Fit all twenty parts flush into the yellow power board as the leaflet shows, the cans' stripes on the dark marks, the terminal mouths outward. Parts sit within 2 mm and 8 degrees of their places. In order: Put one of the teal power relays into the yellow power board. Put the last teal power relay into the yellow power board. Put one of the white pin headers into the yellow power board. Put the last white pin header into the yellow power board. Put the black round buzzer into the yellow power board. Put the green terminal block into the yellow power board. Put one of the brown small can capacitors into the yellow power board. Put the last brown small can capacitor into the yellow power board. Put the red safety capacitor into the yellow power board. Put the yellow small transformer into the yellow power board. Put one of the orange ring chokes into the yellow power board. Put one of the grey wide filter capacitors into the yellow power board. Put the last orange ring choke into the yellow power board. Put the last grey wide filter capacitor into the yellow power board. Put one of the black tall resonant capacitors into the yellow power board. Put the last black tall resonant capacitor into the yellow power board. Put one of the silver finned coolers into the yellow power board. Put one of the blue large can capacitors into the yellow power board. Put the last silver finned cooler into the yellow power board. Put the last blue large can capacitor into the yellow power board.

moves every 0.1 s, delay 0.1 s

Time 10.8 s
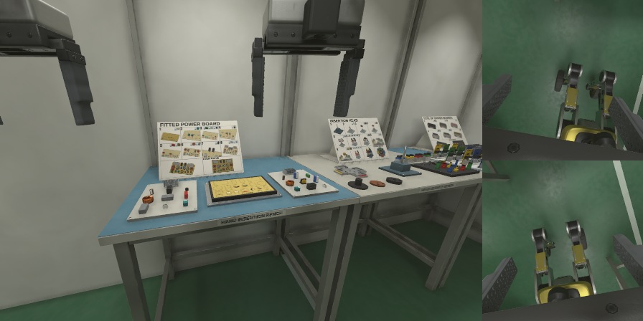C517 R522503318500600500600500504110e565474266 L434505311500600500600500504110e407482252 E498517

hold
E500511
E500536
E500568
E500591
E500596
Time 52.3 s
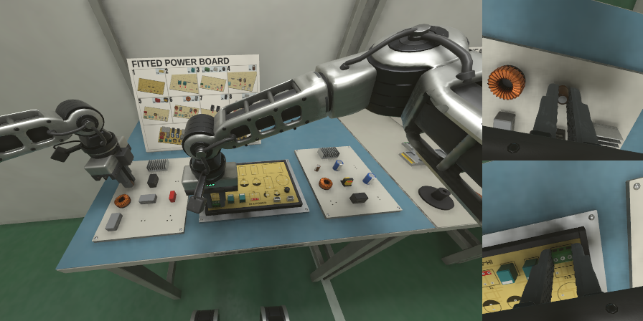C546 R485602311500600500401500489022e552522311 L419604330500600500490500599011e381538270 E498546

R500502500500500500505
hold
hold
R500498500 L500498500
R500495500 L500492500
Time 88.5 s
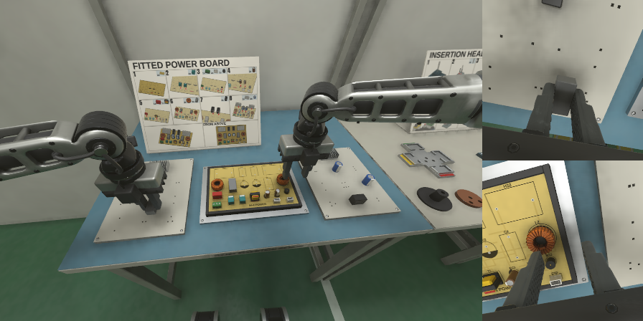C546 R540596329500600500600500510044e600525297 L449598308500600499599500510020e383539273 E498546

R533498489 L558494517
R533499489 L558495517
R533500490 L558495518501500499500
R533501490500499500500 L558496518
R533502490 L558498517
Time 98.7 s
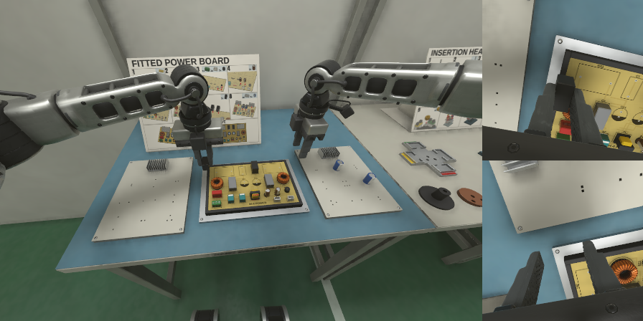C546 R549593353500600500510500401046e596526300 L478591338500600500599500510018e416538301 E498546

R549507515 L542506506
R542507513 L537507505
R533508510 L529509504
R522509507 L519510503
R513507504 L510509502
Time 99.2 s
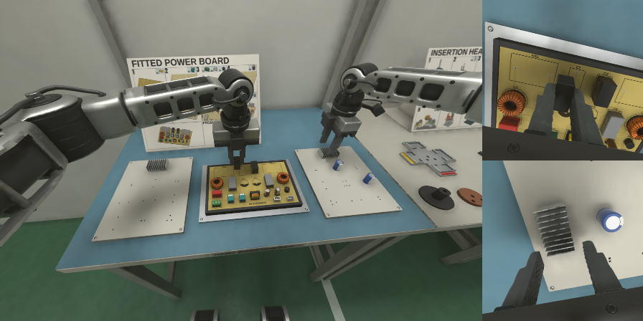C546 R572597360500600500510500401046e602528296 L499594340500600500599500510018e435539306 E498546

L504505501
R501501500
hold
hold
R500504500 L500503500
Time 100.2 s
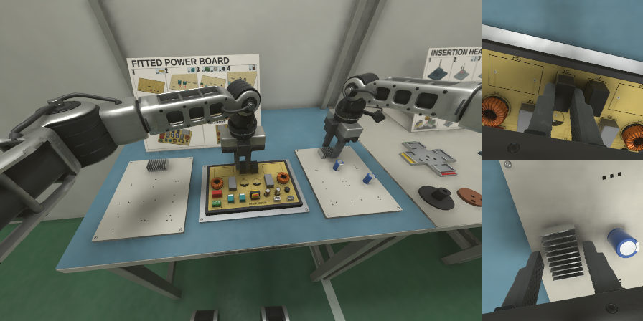C546 R576603362500600500510500401046e602531296 L502599341500600500599500510018e438542306 E498546

R500503500500500500460
R500502500500500500464
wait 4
L500502500500500500510
L500502500500500500505
hold
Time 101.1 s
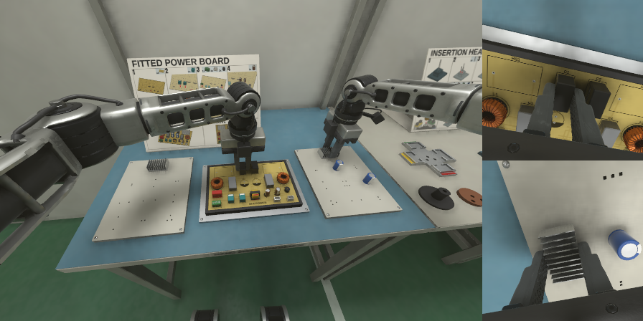C546 R576603362500600500510500401035e602532296 L502600341500600500599500510028e439542306 E498546

hold
R500499500 L500498501
R500494500 L500495501
R498489499 L500491500
R495488498 L500487499
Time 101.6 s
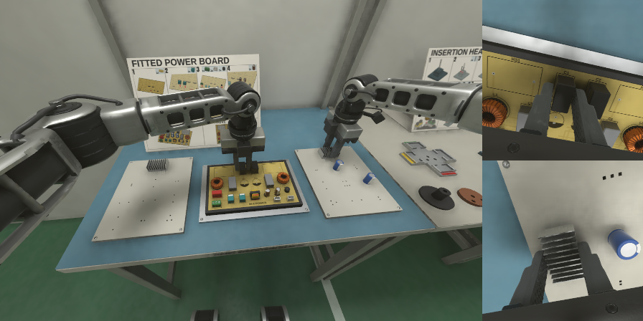C546 R576603361500600500510500401035e602531296 L502600341500600500599500510023e438542306 E498546

R489490496 L497487500
R483490494 L492490501
R475490492 L483493502
R469490489 L473494503
R466490488 L462495504500500500540
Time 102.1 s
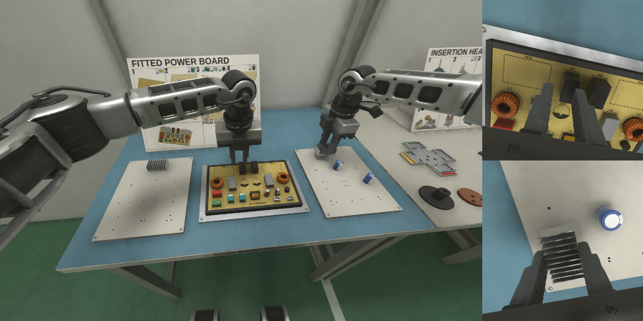C546 R569597359500600500510500401035e602528296 L498594341500600500599500510023e435539306 E498546

R466491488e492491505 L453497504500500500540
R466493488 L448499504500500500540
R466494488 L446500505499500500515
R466495487 L446501505
R466496488 L447503505
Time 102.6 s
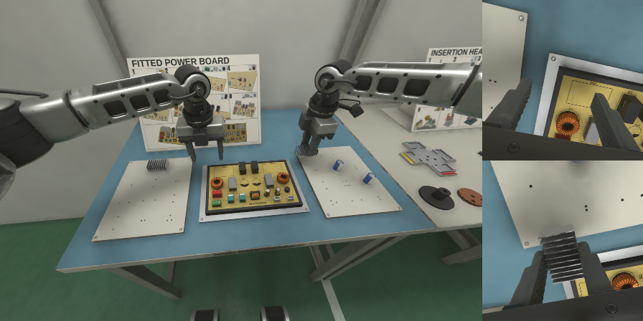C546 R550593352500600500510500401035e597525299 L473592344501600500599499510068e415538300 E498546

R465497488 L447505505500500501500
R465498488 L446506505
R468500489 L450507504
R473502490 L457508503
R480503493 L468509503
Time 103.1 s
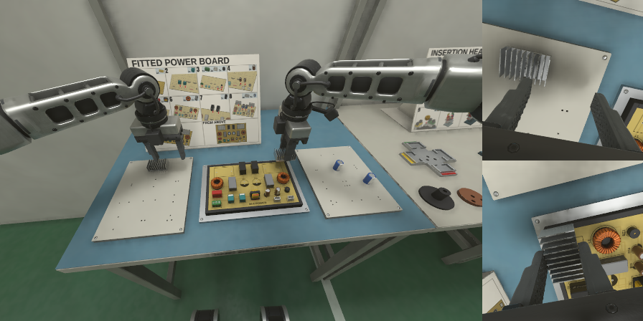C546 R532591346500600500510500401035e589524304 L445595346500600500599500510068e399538290 E498546

R487505495 L480509502
R493505497 L489506501
L496503501
R500500500
hold
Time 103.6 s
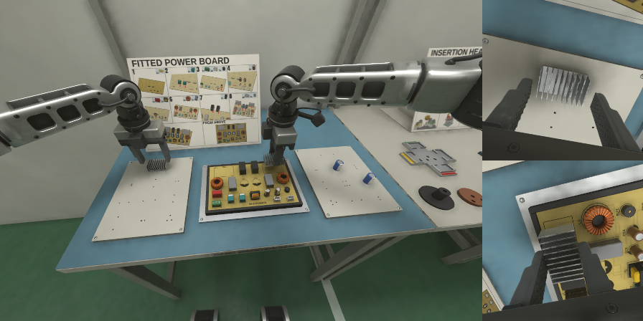C546 R525593343500600500510500401035e585525305 L434599347500600500599500510068e395540287 E498546

hold
R500505500
R500511500
R500514500e498502501 L500500500
R500512500e498502501
R500508500
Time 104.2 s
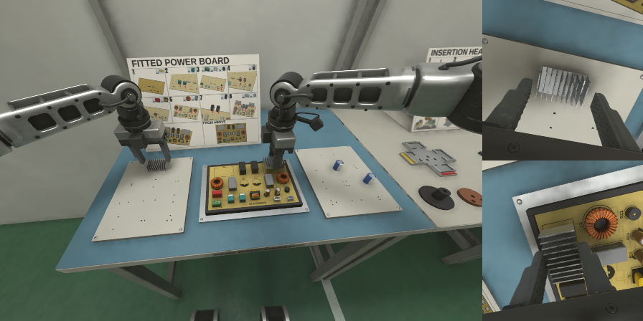C546 R525597343500600500510500401035e585526306 L434599347500600500599500510068e395540287 E498546

R500506500
R500505500
R500505500
R500503500
hold
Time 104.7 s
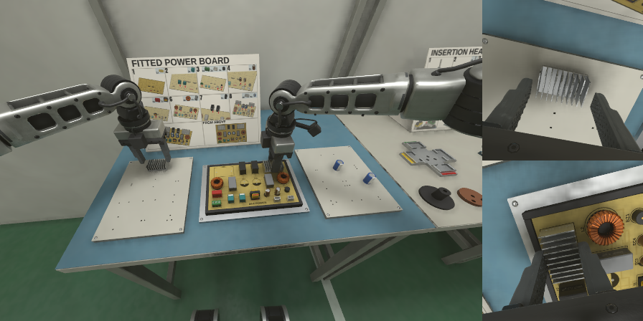C546 R525600343500600500510500401035e584527306 L434599347500600500599500510068e395540287 E498546

hold
R500500500
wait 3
R500500500500500500510
R500500500500500500504
hold
hold
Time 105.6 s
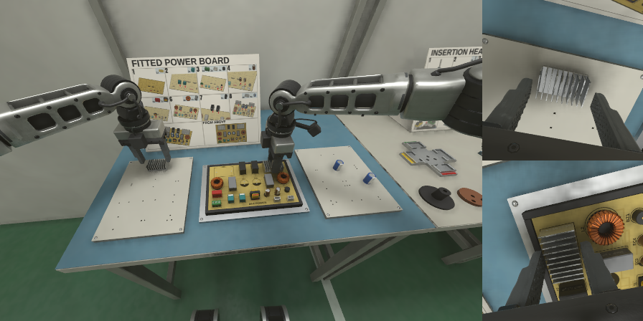C546 R525600343500600500510500401039e584527306 L434599347500600500599500510068e395540287 E498546

R500499500
R500497500
R500493500
R500489500
R502488500
R506489500
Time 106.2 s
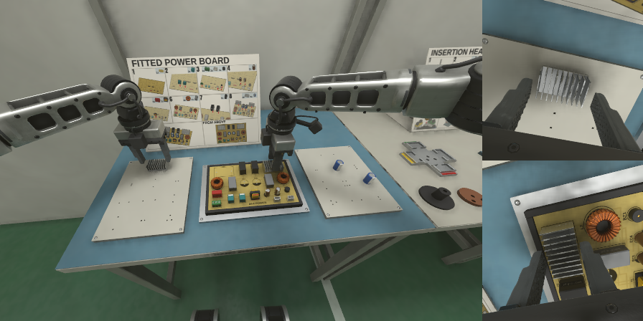C546 R525598343500600500510500401039e585526306 L434599347500600500599500510068e395540287 E498546

R513491501
R524492501
R534494501500500500493
R543495502
R548497502
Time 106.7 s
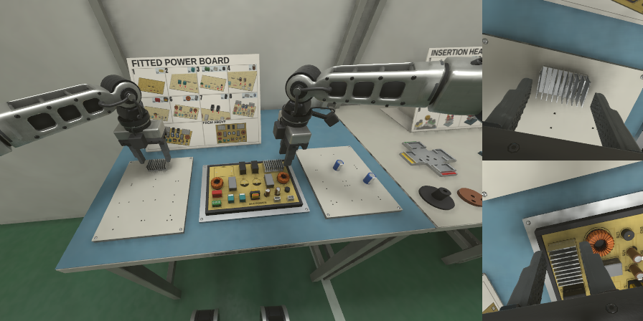C546 R535593344500600500510500401032e593524302 L434599347500600500599500510068e395540287 E498546

R550499502
R550501502
R550503502e523501480
R547505502e520502481
R541506502e515503485
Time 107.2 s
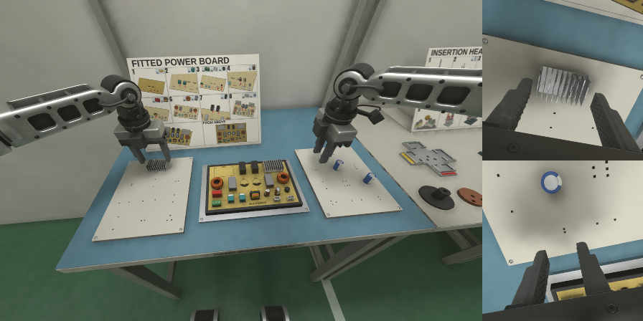C546 R562593345500600500510500401032e608525290 L434599347500600500599500510068e395540287 E498546

R533508501
R522509501
R512508500
R504504500
R501501500
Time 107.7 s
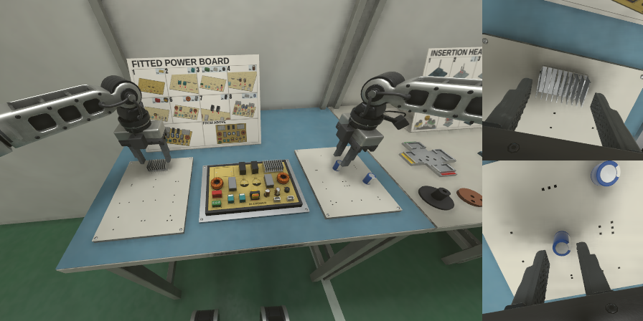C546 R577597345500600500510500401032e613527285 L434599347500600500599500510068e395540287 E498546

hold
hold
R500503501
R500507501
R500510500
R500510500
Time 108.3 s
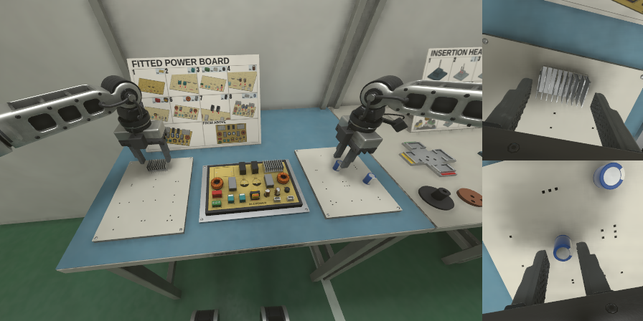C546 R578599346500600500510500401032e613528285 L434599347500600500599500510068e395540287 E498546

R500507500
R500504500500500500468
R500503500
hold
hold
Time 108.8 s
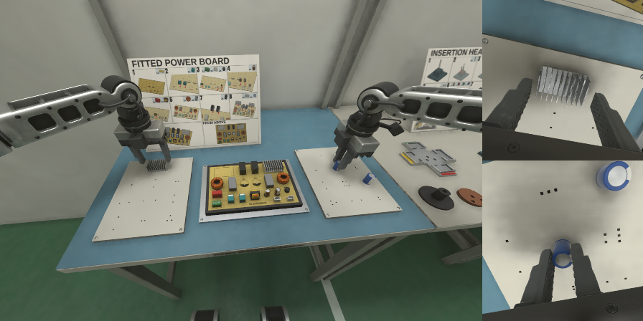C546 R578602346500600500510500401020e613529285 L434599347500600500599500510068e395540287 E498546

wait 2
R500496500
R499490499
R495485499
R489485497
R478485495
R468485492
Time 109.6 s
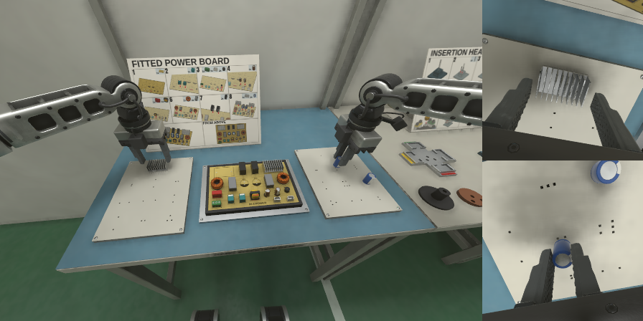C546 R576597345500600500510500401020e613527285 L434599347500600500599500510068e395540287 E498546

R458485490e488491512
R451487489e483489516
R448489488e480492518
R448491487e477493519
R448494487e475493519
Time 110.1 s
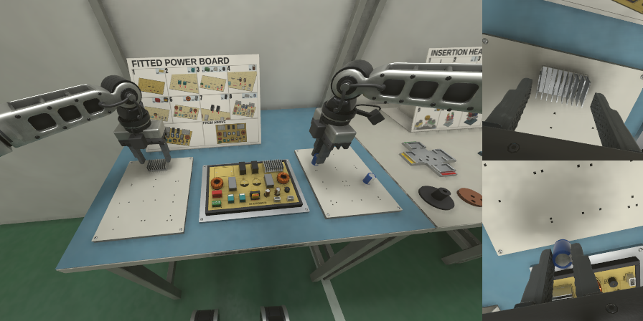C546 R553589340501600500510500401020e606523292 L434599347500600500599500510068e395540287 E498546

R448496488e471494520
R448499488e468497520
R449501487e466499519
R455504489e468500516
R463507491
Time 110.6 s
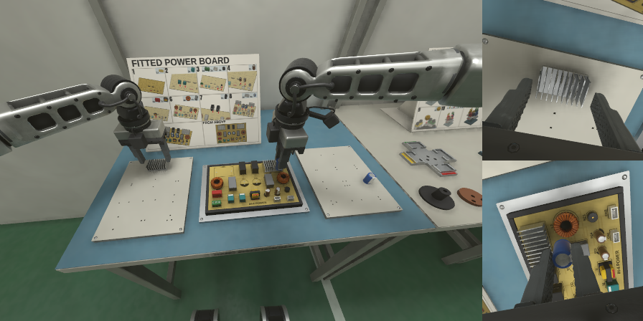C546 R525587333501600500510500401020e589520303 L434599347500600500599500510068e395540287 E498546

R475510494
R485510497
R493507498
hold
hold
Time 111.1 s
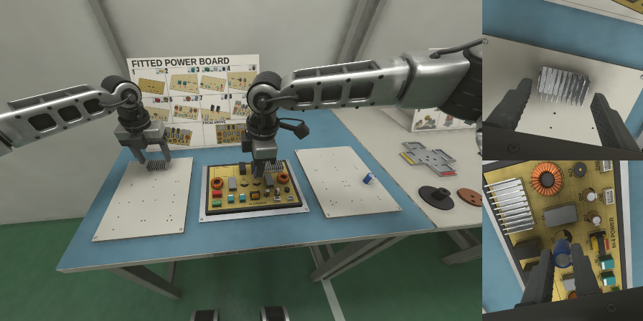C546 R512592330500600500510500401020e579522307 L434599347500600500599500510068e395540287 E498546

hold
R501505501 L500504500
R501510501500501500500 L500507500
R501512500 L500510500
R500511500 L500510500
R500508500 L500507500
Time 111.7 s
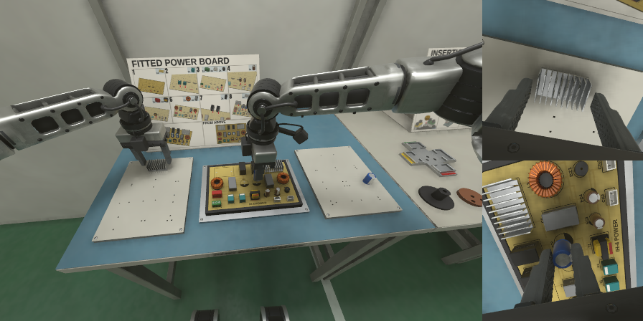C546 R512595330500600500509500400020e579524308 L434601347500600500599500510068e395541287 E498546

R500506500 L500504500500500500460
R500505500 L500503500500500500460
R500505500 L500502500500500500460
R500503500 L500502500500500500490
L500502500500500500490
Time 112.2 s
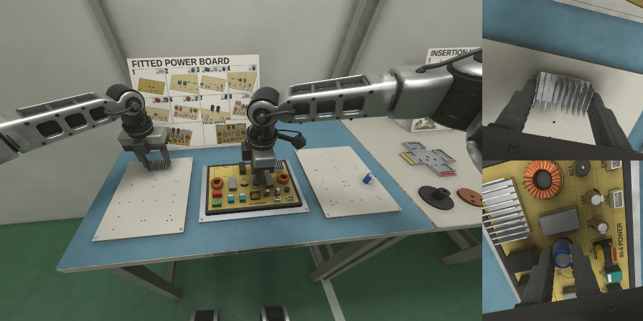C546 R512599330500600500509500400020e579526308 L434604347500600500599500510057e395542287 E498546

L500502500500500500490
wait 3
R500502500500500500510
R500502500500500500505
hold
hold
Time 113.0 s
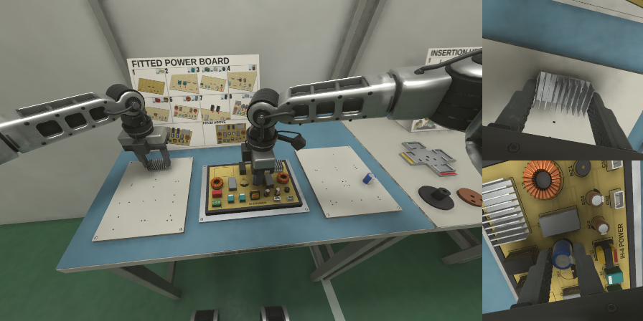C546 R512599330500600500509500400025e579526308 L434604347500600500599500510057e395542287 E498546

R500498500 L500499500
R500495500 L500493500
R500491500 L502489500
R500487500 L505489499
R503487501 L510491499
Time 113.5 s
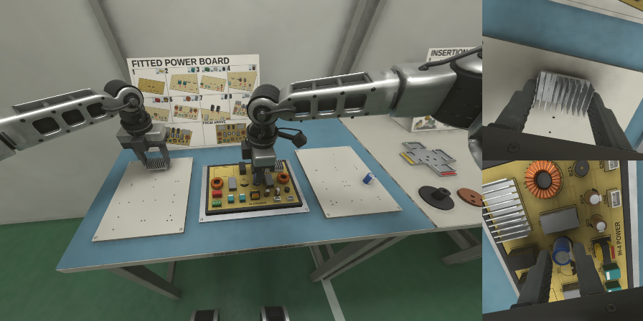C546 R512597330500600500509500400025e579525308 L435601347500600500599500510057e395541287 E498546

R508490501 L516491498
R518493500 L523491497
R529494500 L528491496
R540495501500500500507 L531491496
R550497502 L531491496
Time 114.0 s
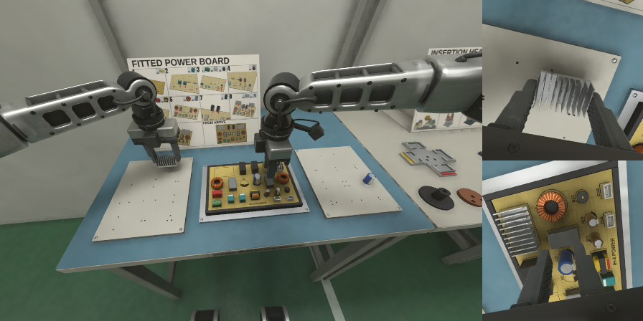C546 R522592330500600500509500400025e586523305 L446596345500600500599500510057e399539290 E498546

R555498502e541498474 L531492496
R557499502e538499472 L532494495
R556500502e536502470 L532495495500500499500
R556501502e533504469 L531495496
R556502502e529505469 L531496496
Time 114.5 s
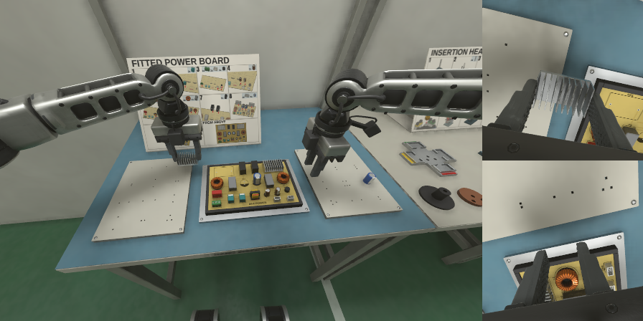C546 R552591331500600500510500400032e607522291 L463592343500600500599500510057e407538296 E498546

R557503502e526506469 L531498496
R557505501e522507470 L531499496
R556506502e518505472 L531499496
R552507502500499500500 L529500496
R545507501 L525501496
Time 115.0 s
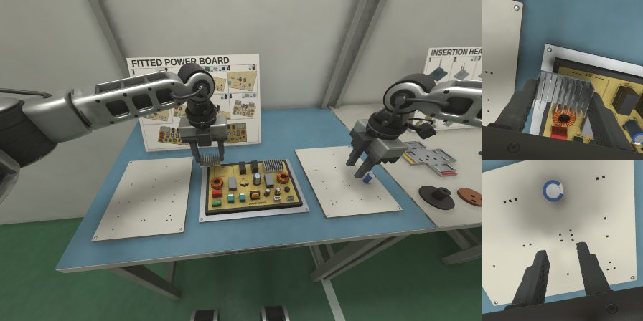C546 R582593332500600500510500400032e621525274 L480591341500600500599500510057e418538302 E498546

R534507501 L519503497
R522507501 L512505498
R511506501 L506505500
R504503500 L503502500
hold
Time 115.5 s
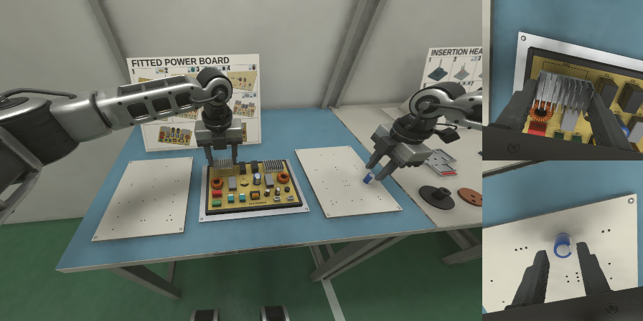C546 R596597333500600500510500401032e624528267 L487593340500600500599500510057e425539304 E498546

hold
hold
R500503500 L499506500
R500507500500501500500 L499512500
R499510500 L500514500
R499510500 L500512500
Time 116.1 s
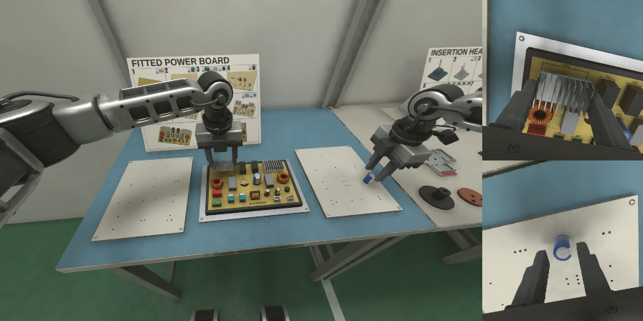C546 R596598332500600500510500400032e624528268 L487595340500600500599500510057e425540304 E498546

R500507499 L500508499
R500505500500500500468 L500506500
R500503500 L500505500
L500505500
hold
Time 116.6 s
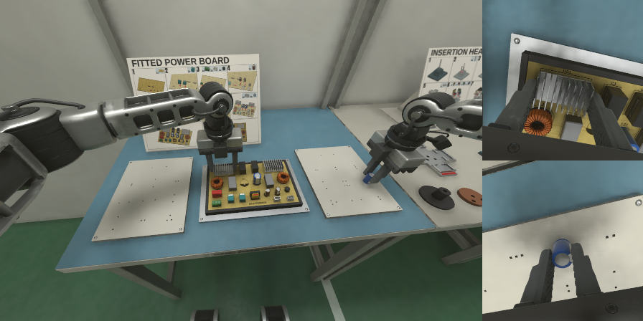C546 R596601332500600500510500400020e624529268 L487600340500600500599500510057e425543303 E498546

L500502500
R500501500
hold
L500502500500501500500
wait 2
L500500500
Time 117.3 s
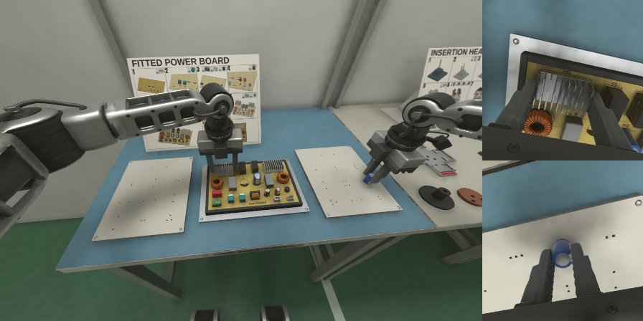C546 R596601332500600500510500400020e624529268 L487600340500600500600500509057e425543304 E498546

hold
hold
hold
L500500500500500500510
L500500500500500500505
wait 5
R500496500 L500498500
R500491500 L500496500
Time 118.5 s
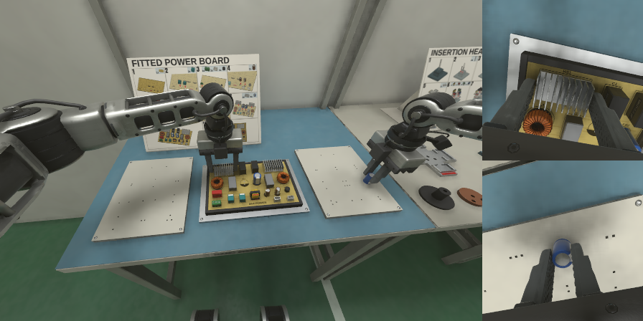C546 R596601332500600500510500400020e624529268 L487600340500600500600500509062e425543304 E498546

R496488500 L500491500
R490490500 L500487500
R479491500 L498487499
R469490499 L494489497
R458489498 L488489493
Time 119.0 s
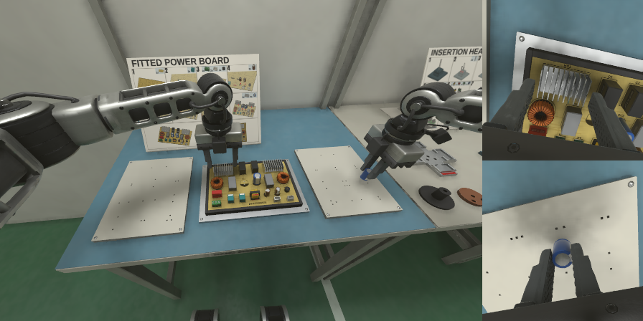C546 R589596332500600500510500400020e623528269 L487595339500600500600500509062e424540304 E498546

R449489498 L483488489500500500497
R445490498e482491528 L476487486
R445491498e479489529 L471486483
R446492498 L469485481
R446492498 L469487481
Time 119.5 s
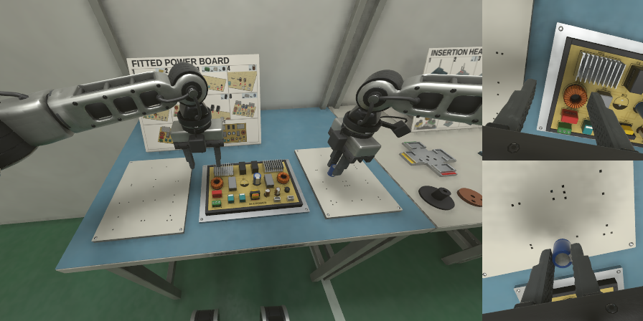C546 R562591331500600500510500400020e616524282 L475588332500600500600500509059e413537299 E498546

R445493498 L469488482
R445495498 L469489482
R446496498 L469490482
R446496498e460494526 L469492481
R446497498e456493524 L469493481
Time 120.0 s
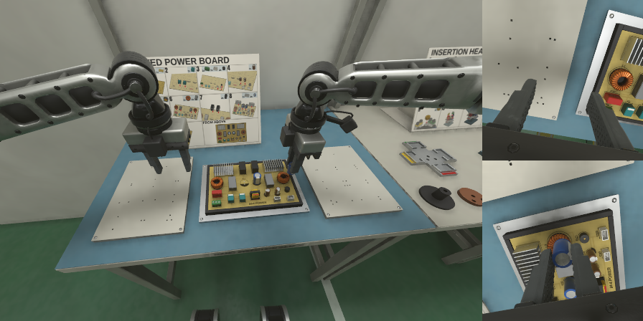C546 R532587330500600500510500400020e598521298 L458582322500600500600500509059e396535289 E498546

R446498498 L469494482
R452499498 L472496484
R459501499 L477498486
R471503499 L484501490
R482504499 L490504494
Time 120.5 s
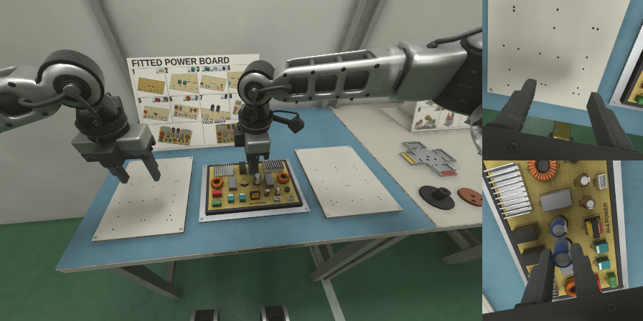C546 R506587329500600500510500400020e576520308 L444579313500600500600500509059e384534275 E498546

R492503500 L495503497
R497501500500499500500
L500500500
hold
hold
R501504501
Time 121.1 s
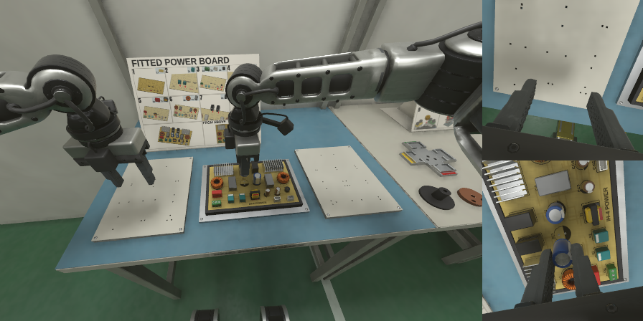C546 R503588329500600500510500401020e571521309 L441580312500600500600500509059e382534272 E498546

R501510500
R500514500 L500500500
R500515500
R500514500
R500512500
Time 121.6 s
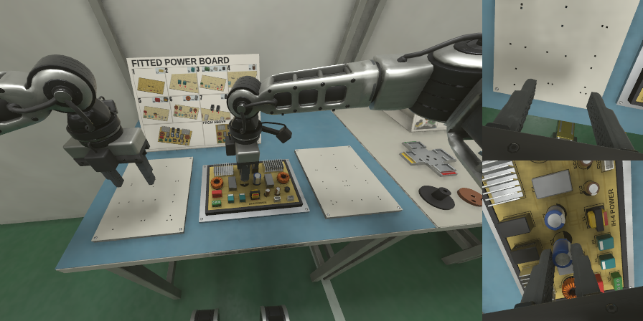C546 R503594329500600500510500401020e571523310 L442580312500600500600500509059e382534272 E498546

R500509500
R500506500
R500505500
R500505500
R500506500
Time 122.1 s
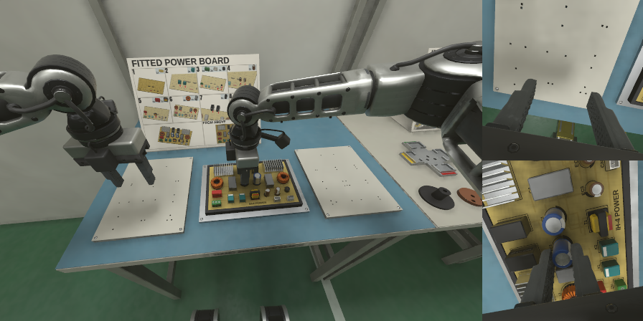C546 R503597329500600500510500401020e571526310 L441580312500600500600500509059e382534272 E498546

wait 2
R500503501
R500501501
R500500501
R500501500
R500503500
R500506500
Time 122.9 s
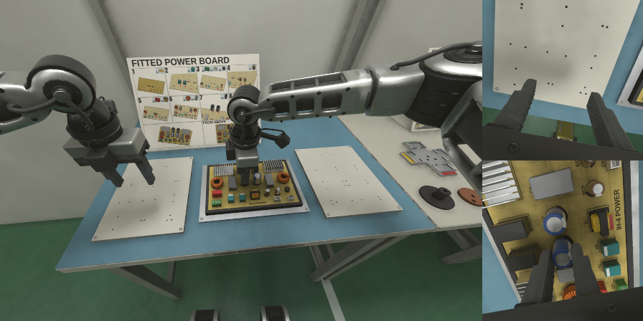C546 R503597329500600500510500401020e571526310 L441580312500600500600500509059e382534272 E498546

hold
hold
R500504499
R501501499
hold
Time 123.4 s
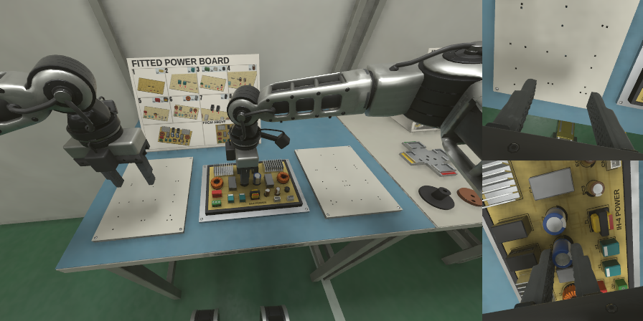C546 R503597329500600500510500401020e571526310 L441580312500600500600500509059e382534272 E498546

hold
R501501500
R500501501
hold
R499501501
hold
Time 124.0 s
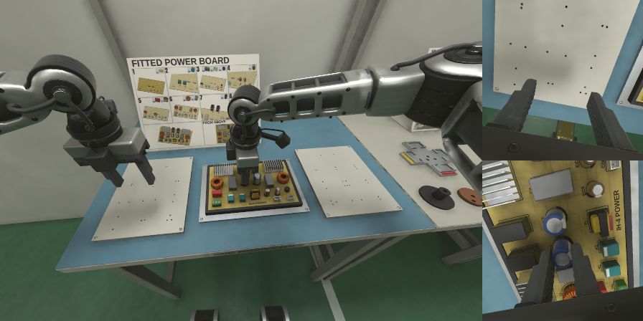C546 R503597329500600500510500401020e571526310 L441580312500600500600500509059e382534272 E498546

R499501500
R499501499
hold
R500502499
R501503500
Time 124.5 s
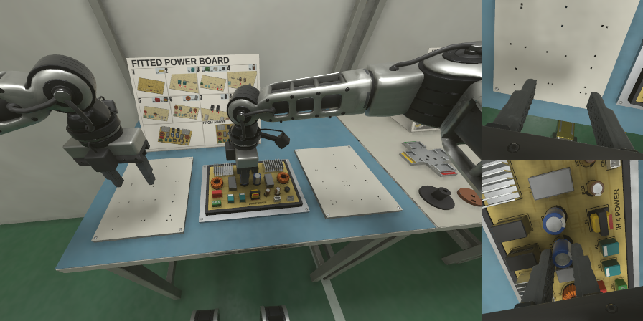C546 R503597329500600500510500401020e571526310 L441580312500600500600500509059e382534272 E498546

R501504500
R500506500
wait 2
R501504500
R502501500
hold
